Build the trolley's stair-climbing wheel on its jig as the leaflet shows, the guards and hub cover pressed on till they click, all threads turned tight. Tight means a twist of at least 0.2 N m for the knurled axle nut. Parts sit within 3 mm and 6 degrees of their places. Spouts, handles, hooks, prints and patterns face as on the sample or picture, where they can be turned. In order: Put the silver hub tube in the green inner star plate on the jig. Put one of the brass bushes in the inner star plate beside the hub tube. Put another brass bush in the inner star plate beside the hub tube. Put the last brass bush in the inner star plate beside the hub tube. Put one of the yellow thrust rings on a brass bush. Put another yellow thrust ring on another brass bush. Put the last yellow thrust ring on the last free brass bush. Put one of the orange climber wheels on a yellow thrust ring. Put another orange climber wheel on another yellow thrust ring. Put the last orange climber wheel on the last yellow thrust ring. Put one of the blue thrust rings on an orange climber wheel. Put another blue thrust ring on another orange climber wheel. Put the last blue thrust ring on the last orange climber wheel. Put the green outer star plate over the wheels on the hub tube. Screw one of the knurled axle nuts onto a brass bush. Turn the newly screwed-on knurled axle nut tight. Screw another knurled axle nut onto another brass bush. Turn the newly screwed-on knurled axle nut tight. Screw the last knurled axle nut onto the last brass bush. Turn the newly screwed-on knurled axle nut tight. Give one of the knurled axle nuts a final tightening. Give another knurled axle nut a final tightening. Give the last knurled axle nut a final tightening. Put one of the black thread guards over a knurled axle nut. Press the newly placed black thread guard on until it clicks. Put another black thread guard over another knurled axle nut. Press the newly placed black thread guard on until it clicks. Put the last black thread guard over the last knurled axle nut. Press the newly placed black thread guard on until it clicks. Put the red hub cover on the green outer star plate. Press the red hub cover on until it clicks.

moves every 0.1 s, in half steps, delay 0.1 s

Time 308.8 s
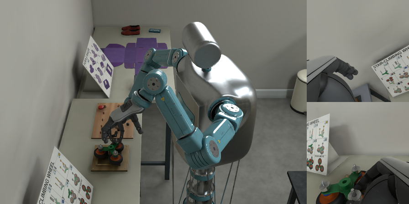C535 R457838645513557419401500484007t514532623i516565625m507543571e507764729 L479709502500600500596500529096t515512623i521394624m504394625e543716488

Ri510453471m500500497
Rt508543475i510453470m500500497
R496500504500504500500
R496498504500512502500m500500497e520512504
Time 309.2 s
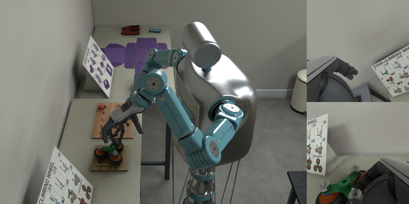C535 R457838645512558419401500485007t514532623i516565625m507543568e508765730 L479709502500600500596500529096t515512623i521394624m504394625e543716488

R498498504500520502500
R498500504500524500500m500500497e549530505
R499500506500518500500
R497500506500510502500
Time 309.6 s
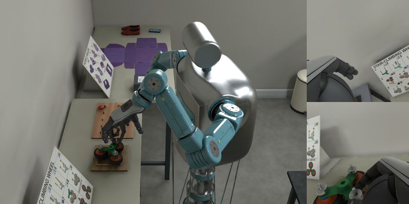C535 R457838644502558418400501498006t513533623i516566625m507544564e515769730 L479709502500600500596500529096t515512623i521394624m504394625e543716488

Rt510541476m500501498
hold
hold
R497498506498514502500
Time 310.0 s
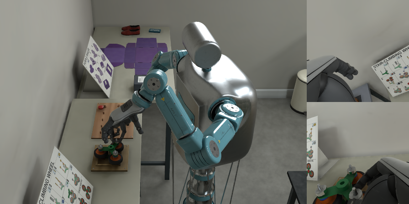C535 R457838644501558418400501499007t513533623i516566625m507544563e515769731 L479709502500600500596500529096t515512623i521394624m504394625e543716488

R499498506498528502500
R499500506500528502500
R497500508502516502500
hold
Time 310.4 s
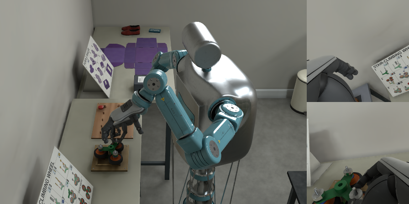C535 R457838644490557419401500512007t513534623i516567625m507544562e516770730 L479709502500600500596500529096t515512623i521394624m504394625e543716488

hold
Rt508530486i506463482
Rt502509497i501488497
Rt500499500i500501500
R497500506500504500500i500502500
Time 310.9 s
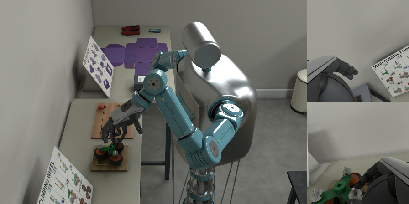C535 R457838645489557419401500513010t514531623i516567626m507544562e516769731 L479709502500600500596500529096t515512623i521394624m504394625e543716488

R498500502t499500499i500503500
R498496500t499500499i500502500
R498478498502496502500t500495500i500504500m500499502
R497460492504488500500t501493501i499502500m500499506
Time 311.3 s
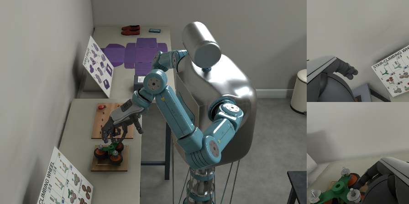C535 R457836645489558419401500513014t513528623i516570626m507544563e515768731 L479709502500600500596500529096t515512623i521394624m504394625e543716488

R495454468506478499500t502494502i499500500m500498507
R495460442508468499500t502497501m500499507
R495474422508464501500m499500506
R496488416510464501500
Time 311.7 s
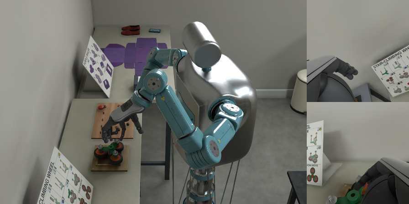C535 R456828634505562422400500493019t515523624i515571626m507542571e506763729 L479709502500600500596500529096t515512623i521394624m504394625e543716488

R497504426510464501500
R495512444508468501500m500501502
R497522470506480501500
R499530490e486510481
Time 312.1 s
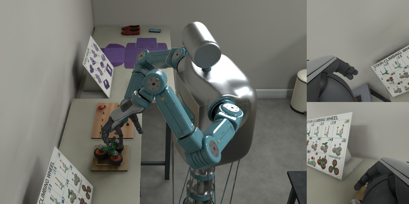C535 R456831623521567429404500471019t515523624i515571626m506543574e494763721 L479709502500600500596500529096t515512623i521394624m504394625e543716488

R500530500e499516488
R500528502e503518492
R500522500
R500516500
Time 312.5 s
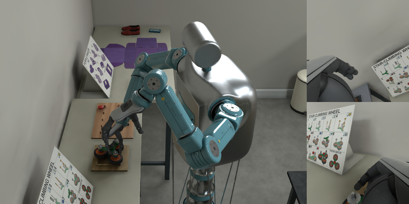C535 R456837622522567429404500471019t515523624i515571626m506543574e494766719 L479709502500600500596500529096t515512623i521394624m504394625e543716488

hold
hold
hold
Rt500504500i500494500
R498500500
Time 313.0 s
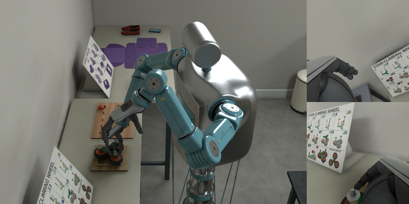C535 R456838623521567429404500471018t515524624i515570626m506543574e494767718 L479709502500600500596500529096t515512623i521394624m504394625e543716488

Rt500504500i500493499
Rt500504500i501493499
Rt500499500i500498499
R500500500500502500500t502518495i503481494m500500498
R502500500500516500500t504536485i507465483m500500497e498496500
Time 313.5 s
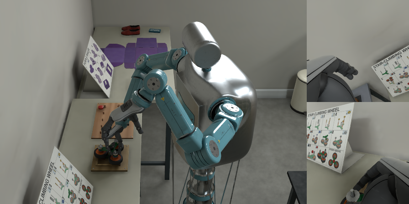C535 R456838623521567429404500472012t515527624i515564625m506544574e494767718 L479709502500600500596500529096t515512623i521394624m504394625e543716488

R506500499500530500500t507547474i510455472m500500497
R506498501500538500500t507546474m500500497
R506500501500540500500t508546474i510455471m500500497
R504500502500540500500m500500497
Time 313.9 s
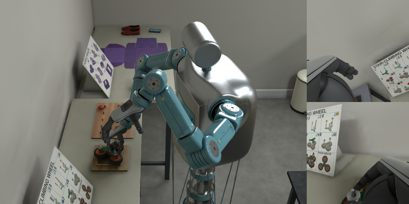C535 R456838622503567426400500496008t513531623i516565625m506544570e495768718 L479709502500600500596500529096t515512623i521394624m504394625e543716488

R504500502500538500500t509543476i510453470m500500497
R500500502500526502500
R498500502m500500497
hold
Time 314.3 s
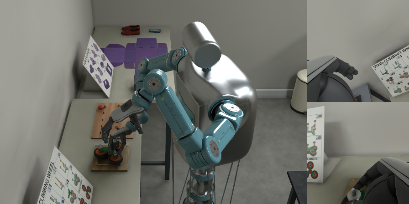C535 R457838622490567426401500514008t512532623i516565625m506544567e496772716 L479709502500600500596500529096t515512623i521394624m504394625e543716488

Rt511542476m500500497
R498500502500504500500
R500500502500516500500
R502500502500532502500m500501498
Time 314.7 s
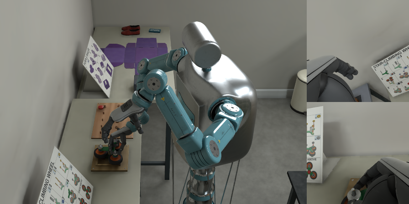C535 R457838622487567427402501518008t513532623i516566625m506544564e496773716 L479709502500600500596500529096t515512623i521394624m504394625e543716488

R502500502500540502500
R502500500500538500500
R500500502500526500500
hold
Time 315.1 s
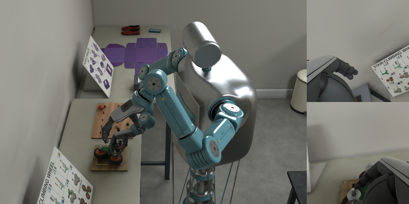C535 R457838622470567432409501541008t512532623i516566625m506545563e498779711 L479709502500600500596500529096t515512623i521394624m504394625e543716488

Rt512542476i510452469
hold
R498500502502504502500
R500500502502518502500
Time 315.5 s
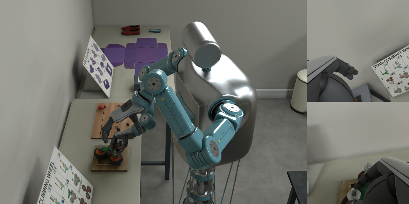C535 R457838622469567433409500542008t512532623i516566625m506545563e498780710 L479709502500600500596500529096t515512623i521394624m504394625e543716488

R502500502500530502500e503528470
R500500502500524500500t513542476
hold
hold
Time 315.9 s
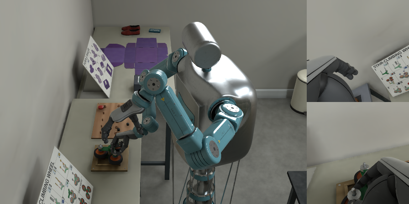C535 R457838622460567437416501554008t514532623i516565625m506545563e498783706 L479709502500600500596500529096t515512623i521394624m504394625e543716488

Ri511454471
R503498506500504502500i510456473
R504498504500518500500
R504500504500530500500
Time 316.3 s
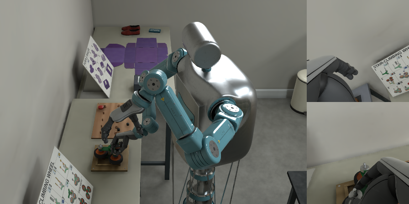C535 R457838622457567440419500558006t518533623i515563625m506545562e499785704 L479709502500600500596500529096t515512623i521394624m504394625e543716488

R505500506500524500500
Rt499533479i510459472
Rt495522487i508466476
Rt494515491i507471479
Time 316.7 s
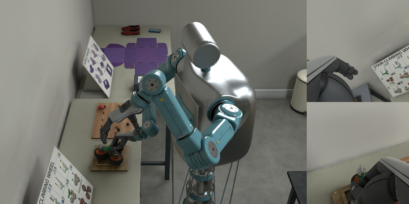C535 R454837622449566445426499567000t528558612i518545619m506545562e499788700 L478709502500600500596500529096t515512623i521394624m504394625e543716488

Rt494516490i507471478
R521506506502498496500t494517489i507470477
Ri508469476
hold
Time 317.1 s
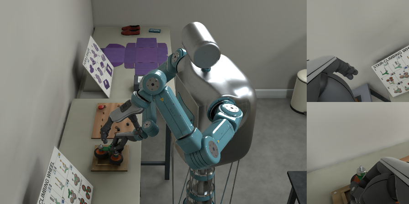C535 R454837622449566445426499567000t528558614i518545621m506545562e499788700 L478709502500600500596500529096t515512623i521394624m504394625e543716488

Rt493512493i506474481m500501498
Rt492506498i504479486m500501497
Rt491499502i502485490
Rt491493505i501492494m500501498
Rt490488506i499499498m500501498
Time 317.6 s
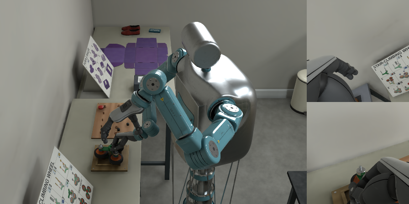C535 R455837622449566445426500567000t531556616i521546621m506546559e500788700 L478709502500600500596500529096t515512623i521394624m504394625e543716488

Rt487482508i495506502m500501498
Rt487492504i494499499m500500501
Rt491489504i498500499m500499504
Rt491481505i498511502m500498509
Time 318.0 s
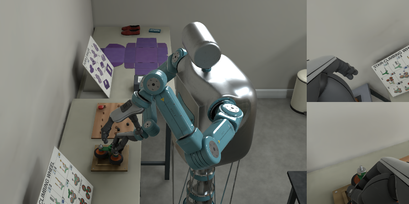C535 R455836621449566444426500567000t528551618i517549622m506546560e499788700 L479709502500600500596500529096t515512623i521394624m504394625e543716488

Rt489473506i497520503m500497509
Rt489473507i497523504m500499511
Rt493484503i497522503
Rt497494501i497521503
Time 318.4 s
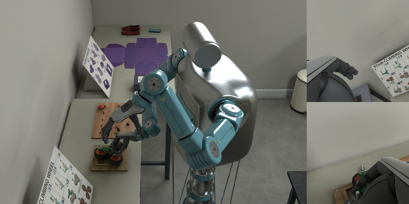C535 R457836621450566444425500567012t517525625i517560623m507543572e500788700 L479709502500600500596500529096t515512623i521394624m504394625e543716488

Ri496520502m500500502
Ri498507501
Ri500499500
Ri500497500
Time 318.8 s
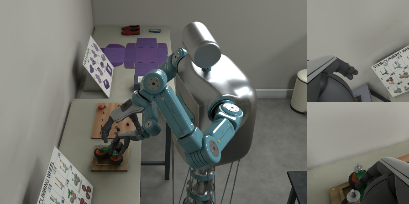C535 R457837622450567445426500567022t516523625i514576626m507543574e500788701 L479709502500600500596500529096t515512623i521394624m504394625e543716488

Ri501496500
Ri500496500
R500486500500496500500i500497500
R498472500500488500500
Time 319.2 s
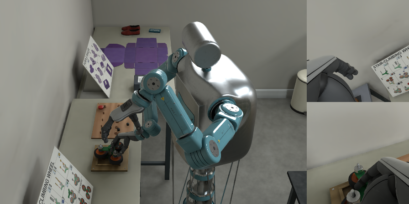C535 R457837623451567444425500566019t516523625i515571626m507543574e500787702 L479709502500600500596500529096t515512623i521394624m504394625e543716488

R492468503500478500500
R487472507500468500500
R481476512500464500500
R473478515500462500500
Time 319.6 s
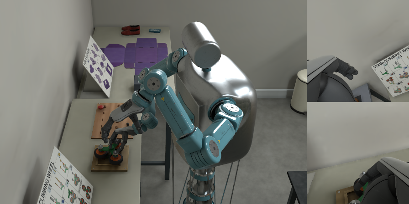C535 R455831624463567436413500549019t516523625i515571626m507543574e497779711 L479709502500600500596500529096t515512623i521394624m504394625e543716488

R465484517500462500500
R460488522498462500500
R458492524498462500500
R458496522500462500500
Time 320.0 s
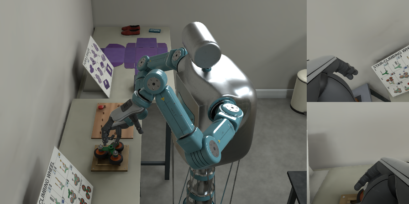C535 R447828628483567428403500523019t516523625i515571626m507543574e496767720 L479709502500600500596500529096t515512623i521394624m504394625e543716488

R460500520500462500500
R461502518500462500500e485464507
R467502517500462498500e480470498
R469504513500464498500e483484494
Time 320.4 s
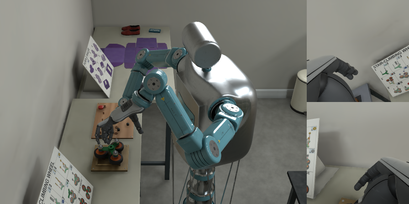C535 R440828631503567426400500495019t516523625i515571626m507543574e493759722 L479709502500600500596500529096t515512623i521394624m504394625e543716488

R475508510500464500500
R480510506500462500500
R490518505500474500500e503528486
R498528502e513538489
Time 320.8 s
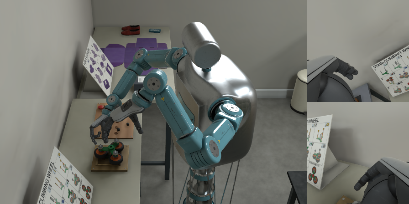C535 R436830633521567429404500471019t516523625i515571626m507543574e492762719 L479709502500600500596500529096t515512623i521394624m504394625e543716488

R502532502e515536491
R500528498500500500500e511530489
R500524500
R500518500
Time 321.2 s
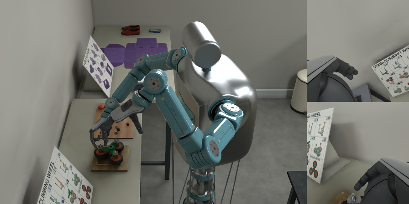C535 R436836633522567429404500471019t516523625i515571626m507543574e494769717 L479709502500600500596500529096t515512623i521394624m504394625e543716488

R500510500
hold
hold
Rt499503500i500497500
Rt499506500i500494500
